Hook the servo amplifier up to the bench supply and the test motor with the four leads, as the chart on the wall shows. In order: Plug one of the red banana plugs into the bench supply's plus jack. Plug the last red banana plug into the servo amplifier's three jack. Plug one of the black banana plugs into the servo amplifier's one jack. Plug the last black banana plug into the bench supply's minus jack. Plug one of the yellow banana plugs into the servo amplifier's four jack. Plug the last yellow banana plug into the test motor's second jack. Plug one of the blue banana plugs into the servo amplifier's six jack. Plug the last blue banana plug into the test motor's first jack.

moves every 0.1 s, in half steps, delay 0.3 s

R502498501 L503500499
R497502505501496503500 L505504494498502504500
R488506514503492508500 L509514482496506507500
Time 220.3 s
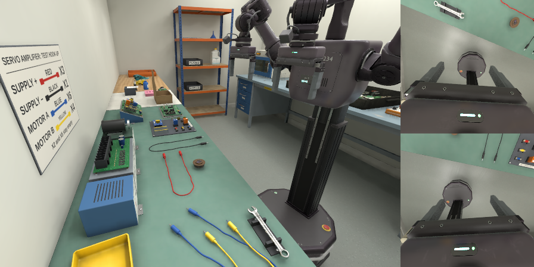C525 R545534476500600500445500584110e569459549 L569533394500600500445500584110e646458392

R474512530506484514500 L514528458491514513500
R457520543509472522460 L520544436487522522460e556532436
R441526558509462531460 L524554423488526530460e574554416
R428530565507456539460 L524560418487528531460e582576411
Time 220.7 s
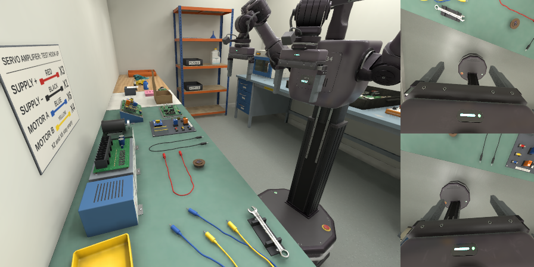C525 R541535480494600502440495580110e570459550 L570536389495600496450500587110e650460387

R421532570506452543500 L523560420489528532460e587598413
R420532572506450543460e521544584 L523558422489528532465e594612426
R432526562502456537460e525554581 L520548432490524529500e585600448
R451518545499466529462 L517536451494516522500e562578473
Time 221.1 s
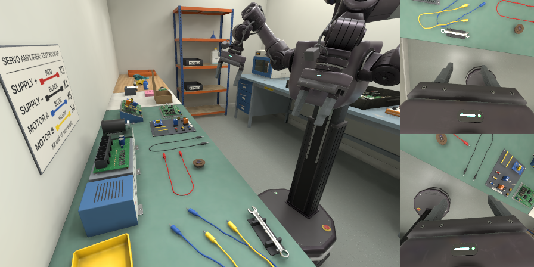C525 R526542493467594501422472556085e572465563 L575550371470595491470499595053e669476368

R462514537498472523500 L514528462496512518500
R464514533498474521500e512582562 L511528463497514516500
R465516530499474520500e529562550 L511526463498514517500e544554497
R468516524497474516500e547528536 L511524463498512517500e540554500
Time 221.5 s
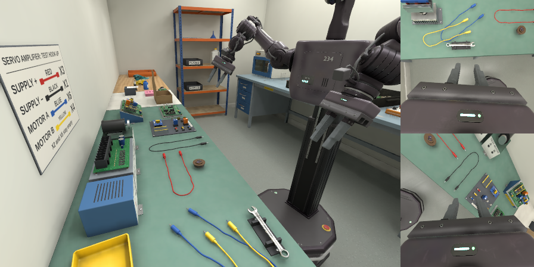C525 R513547504447584489418453532032e576480581 L578559359452587492484500599032e686495360

R471514524495476515500e556506527 L515526465499512515500
R471514524495476515500e554498522 L515524465499512515500
R470520516490478511500 L511524468499512515500
R468530498487480500500 L510520471500512513500
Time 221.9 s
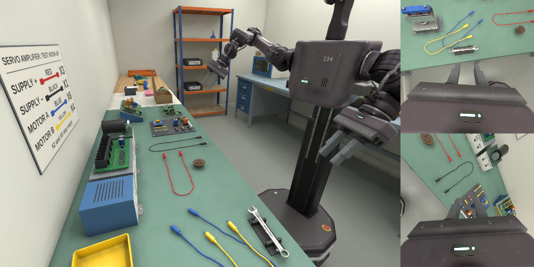C525 R505551510440576475420443517032e586488590 L580565351441581497494500600032e696506360

R471538468481486484500 L507514481499508511500
R480542437476498468500 L503508490
R489540414474510458500
R492540407472516453500
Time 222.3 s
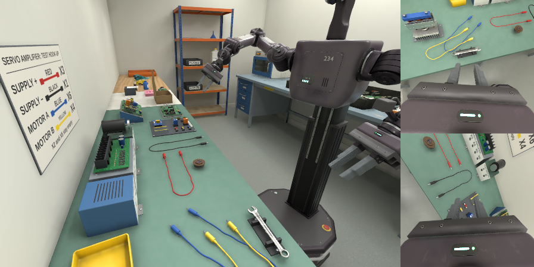C525 R499557508446573459417445511032e586492592 L582570344433574502503500600032e701511362

R495536411470516456500
R499530420472516462500
R500520436476514471500
R501512458483508480500
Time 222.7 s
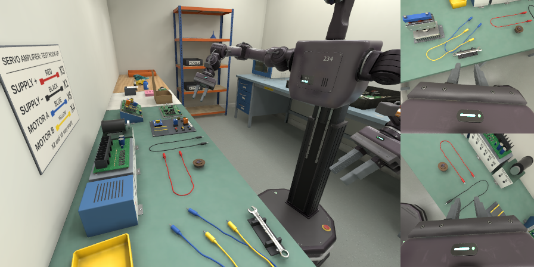C525 R495566488467578446406480528032e564518584 L582570344433574502503500600032e702512362

R501508476489504490500 L504498502
hold
R502500501500502500500
hold
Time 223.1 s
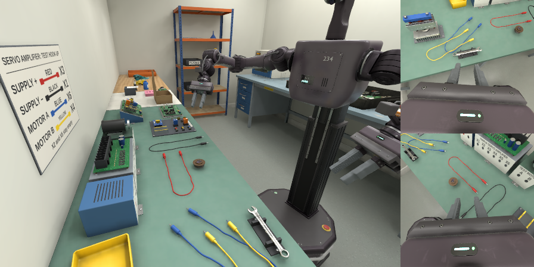C525 R495570477476574438407500537032e558530578 L582570344433574502503500600032e702512362

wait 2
R504498502
R504496502 L503498504
R503496504
hold
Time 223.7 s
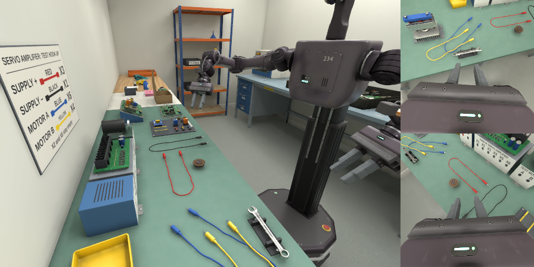C525 R495570477475575438407500537032e558530578 L582570344433574502503500600032e702512362

hold
L502498501
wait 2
R504498500e498496499
R504498495500498500500e496492498
R504496493499498502500e492492494
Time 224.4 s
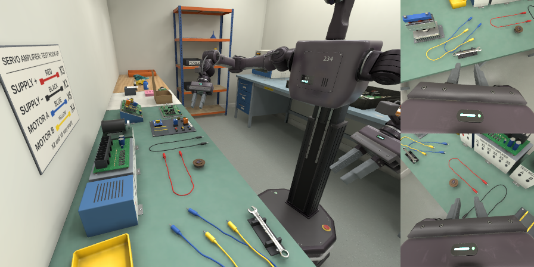C525 R495570477475575438407500537032e558529578 L582570344433574502503500600032e702512362

R503496495499498502500e492492494
R504496495e492490494
R504496495502498501500e495486497
R504498495e495484497
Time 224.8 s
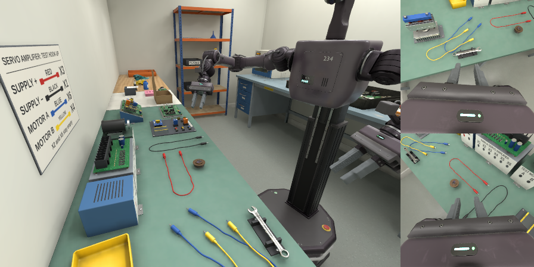C525 R495569476475574438407500536032e558527578 L582570344433574502503500600032e702512362

Re495484497
hold
R500498504e496484500
R500500504e499480502
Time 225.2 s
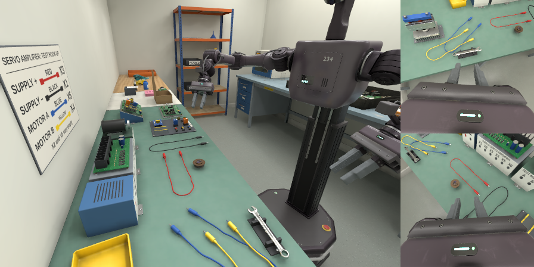C525 R496569475476575438406499535032e557523578 L582570344433574502503500600032e702512362

R499498506e501484503
R500502509500502500500e501490503
R500500509e500492504
R500500509498502499500e501494503
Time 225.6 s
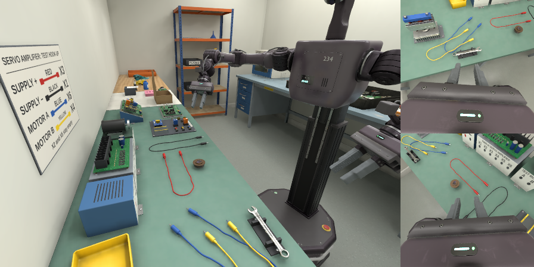C525 R495569475476575438406499535032e558519579 L582570344433574502503500600032e702512362

R501498507e499496502
R502500505e498496499 Le494502499
hold
hold
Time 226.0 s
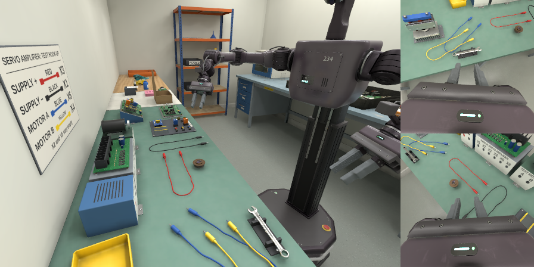C525 R495569477475574438407500537032e559517580 L582570344433574502503500600032e702512362

hold
hold
B502498498
B508492493
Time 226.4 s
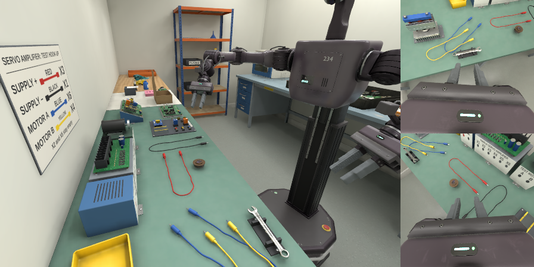C525 R495570477475574438407500537032e559517580 L582570344433574502503500600032e702512362

B516483486
B525473478
B532466472
B537460468
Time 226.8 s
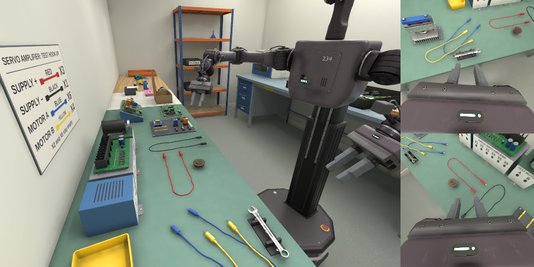C525 R491569481473574439408499539032e556517583 L576570346432574503505500600032e694512362

B540456464
B541454462
B541455463
B539457465
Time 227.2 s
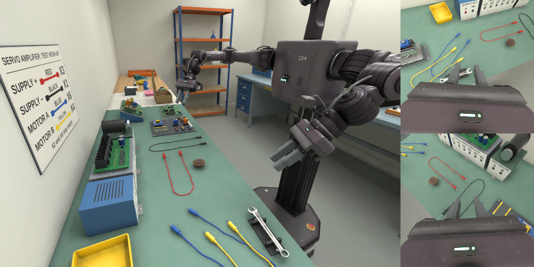C525 R467570504468574441412500548032e543517598 L538570362434574510515500599032e659512365

B536460467
B532465471
B526472477
B518481483
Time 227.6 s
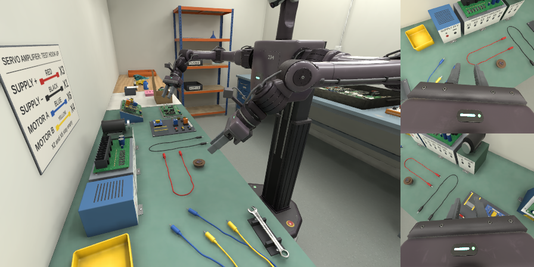C525 R445570533462574445418500557032e531517618 L499570383435574517526500597032e620512373

B510490491
hold
hold
hold
